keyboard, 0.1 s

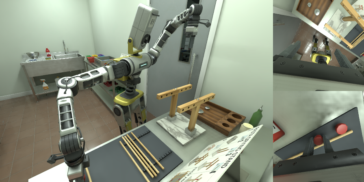R -236 571 321, 0 100 1, -31 -1 95, 28. L 349 102 876, 0 100 0, -58 0 -82, 110. Base. Camera 602, 0 44 90, 100 0 0

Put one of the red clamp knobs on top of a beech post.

R> d5 r14 w2 q1 x28
